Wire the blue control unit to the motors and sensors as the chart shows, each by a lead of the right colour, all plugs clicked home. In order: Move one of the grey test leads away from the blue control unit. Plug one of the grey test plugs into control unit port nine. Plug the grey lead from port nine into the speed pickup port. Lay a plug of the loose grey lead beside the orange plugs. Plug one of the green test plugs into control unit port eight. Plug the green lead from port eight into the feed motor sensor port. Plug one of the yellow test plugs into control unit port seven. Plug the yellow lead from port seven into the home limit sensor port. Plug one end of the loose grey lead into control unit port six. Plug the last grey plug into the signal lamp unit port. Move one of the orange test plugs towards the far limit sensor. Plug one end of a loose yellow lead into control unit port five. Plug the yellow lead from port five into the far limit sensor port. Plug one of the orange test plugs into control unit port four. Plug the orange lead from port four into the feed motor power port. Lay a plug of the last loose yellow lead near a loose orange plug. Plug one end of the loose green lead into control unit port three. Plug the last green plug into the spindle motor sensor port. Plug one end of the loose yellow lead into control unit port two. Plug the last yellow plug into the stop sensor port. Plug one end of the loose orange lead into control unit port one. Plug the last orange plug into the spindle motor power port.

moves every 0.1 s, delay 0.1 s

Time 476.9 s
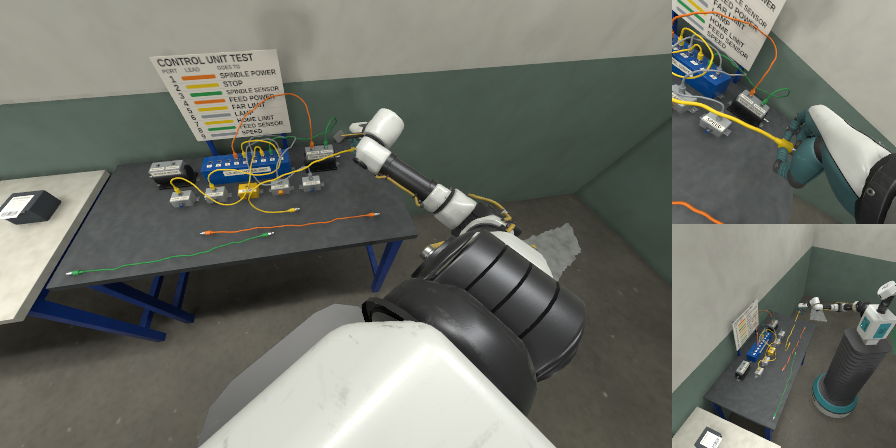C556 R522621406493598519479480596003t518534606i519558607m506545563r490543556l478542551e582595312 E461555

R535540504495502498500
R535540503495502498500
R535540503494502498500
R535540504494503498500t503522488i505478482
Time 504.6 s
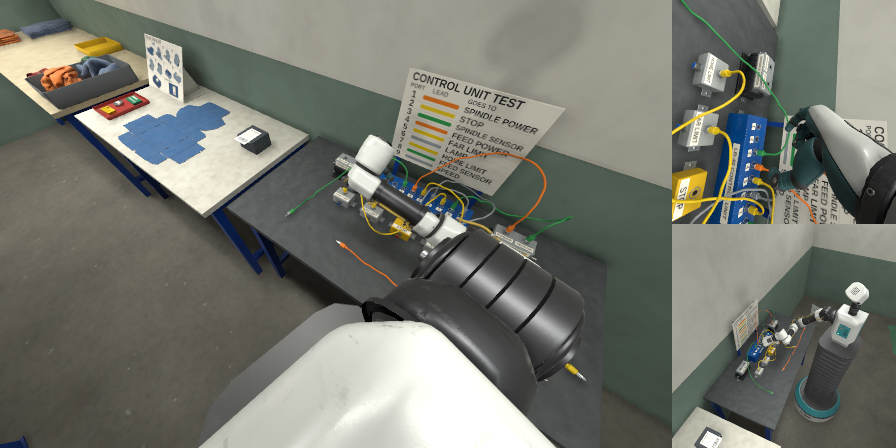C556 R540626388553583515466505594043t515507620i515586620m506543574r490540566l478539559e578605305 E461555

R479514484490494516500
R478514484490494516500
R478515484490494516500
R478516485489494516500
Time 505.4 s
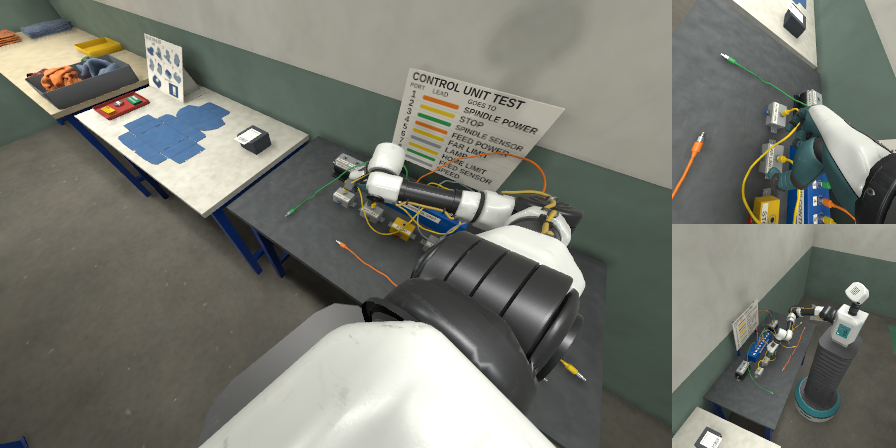C556 R521641374509599493446511583043t515507620i515586620m506543574r490540566l478539559e594583308 E461555

R478517486490494516500
R478517486490494516500
R478517485490494516500
R479515485491495515500t500502497i500496494
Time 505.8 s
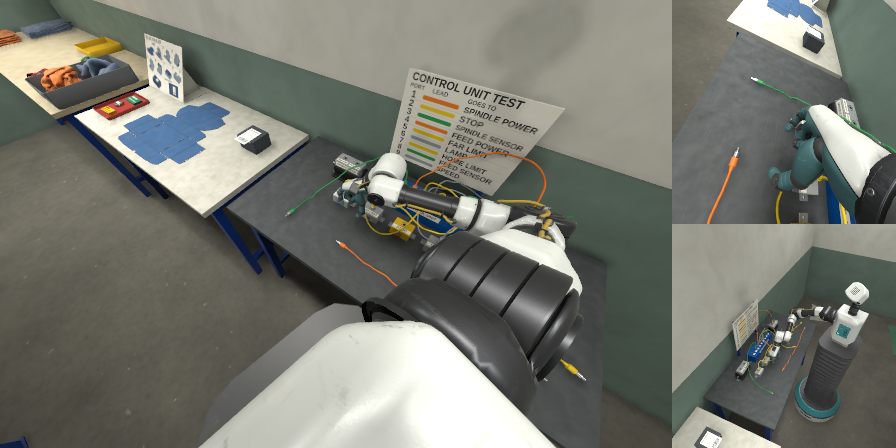C556 R511648367488597478436509577043t515507620i515586620m506543574r490540566l478539559e592590304 E461555

R481513487492495513500t502511488i502488488
R485510489493496510500t502511487i502489489
R491505494496498506500t501509491i501491494
Rt501507497i501493499
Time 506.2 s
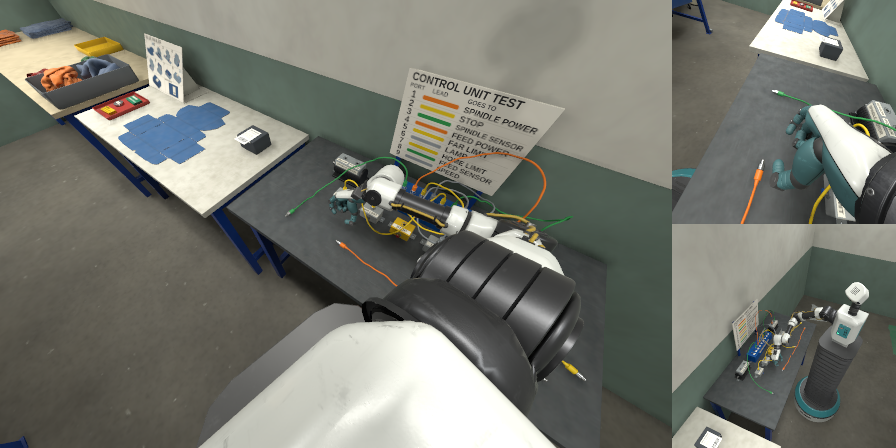C556 R505653363475591468431506572025t516519607i517573608m506543574r490540566l478539559e589597302 E461555

Rt500504499
Ri500496500
R499499499
Rt501502500i500499500
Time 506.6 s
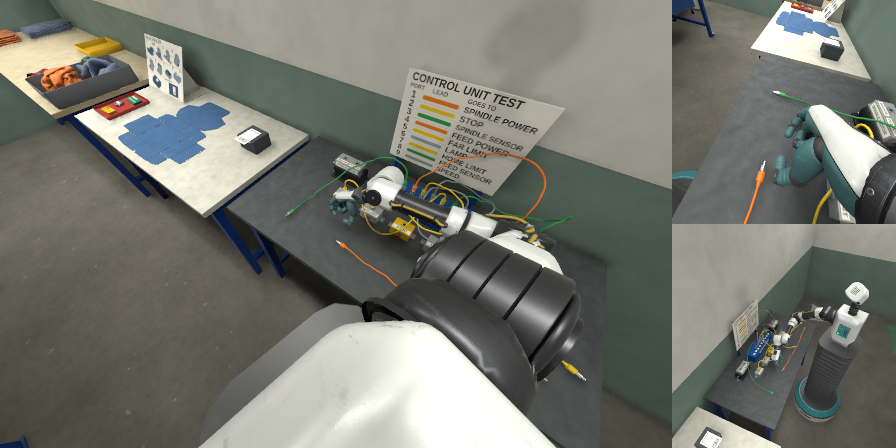C556 R505653363474591469431506572018t516523606i517568608m506543574r490540566l478539559e589597302 E461555

Rt501504500
Rt500501500i500499500 B503501500
Rt500503499i501495498m500500498r500500499l500500499 B511502500
Rt500500499i500499500m499500500r500501500l501500500 B520503500
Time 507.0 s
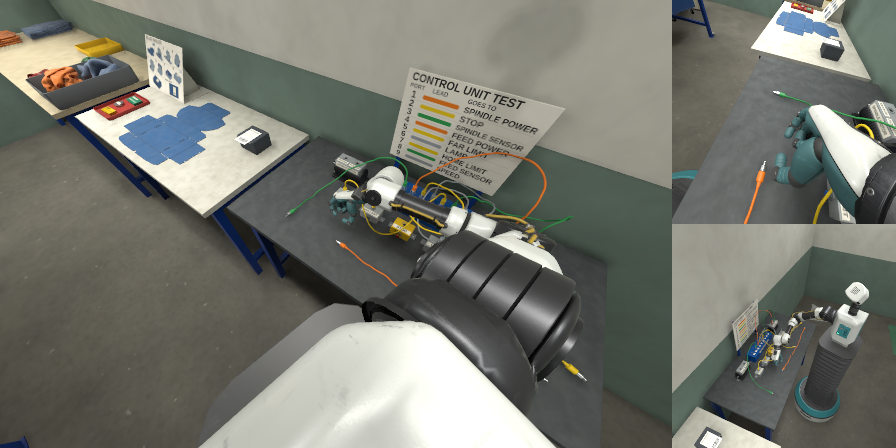C555 R504653363474591469431505572014t517525606i517566608m506543574r490540566l478539559e587597303 E461555

Rt500501500i500501500r500500501 B529505499
Rm500500501r500500501l500500501 B536507499
B542508499
B547508500
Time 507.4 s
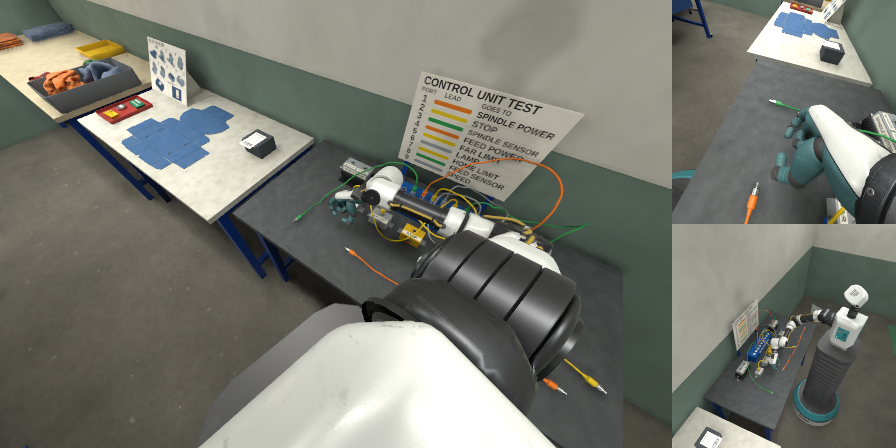C556 R504653363474591469431506572014t517527606i517567608m506543574r490540566l478539560e587598302 E461555

B550508500
B549509499
B549509499
B546508499
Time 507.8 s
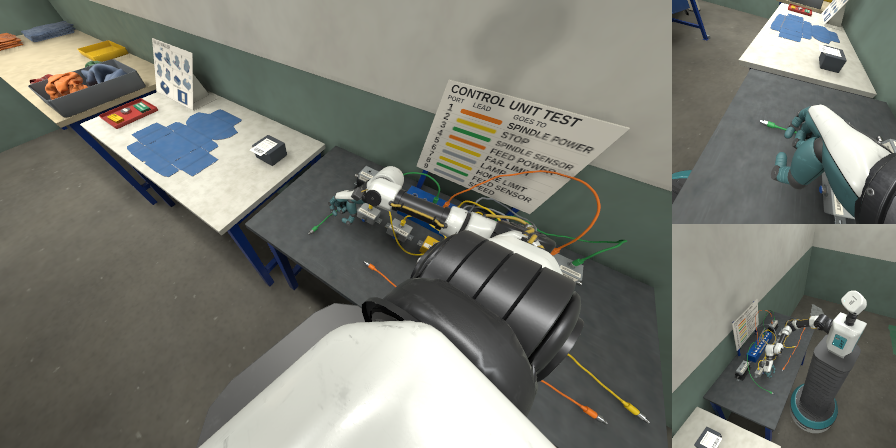C556 R505653362474591468431506572014t517527606i517567608m506543574r490540566l478539560e589597302 E461555

B542507500
B536507500
B528505500
B520504499
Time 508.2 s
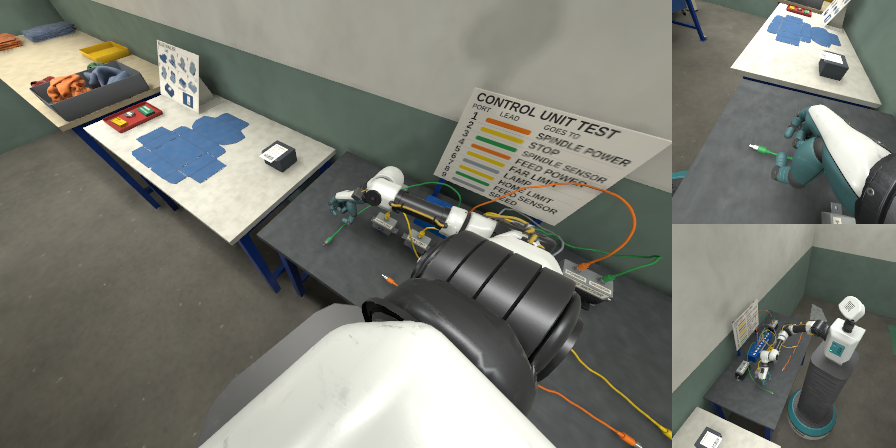C556 R505653362475591468431506572014t517527606i517567608m506543574r490540566l478539560e590596301 E461555

B511502500
hold
hold
hold
